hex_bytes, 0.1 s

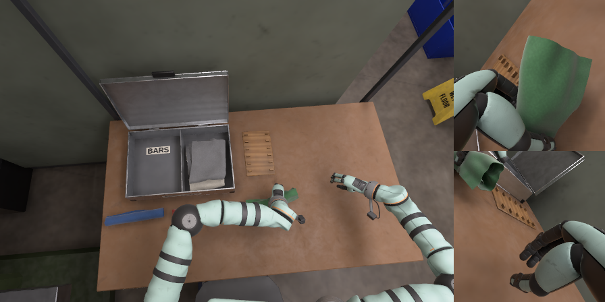R 424 980 228, -27 94 21, -75 -34 56, 19, tips 13 23 105, 18 55 105, 4 55 106. L 191 1000 184, 0 100 0, -7 0 -100, 13, tips 12 -6 104, 17 -32 94, 4 -33 96. Base. Camera 1891, 0 94 35, 100 0 0

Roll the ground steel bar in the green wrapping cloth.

800800800800800800C1580080080080080080080080080080280783C800800800FFF800800800800800800800800800800800800
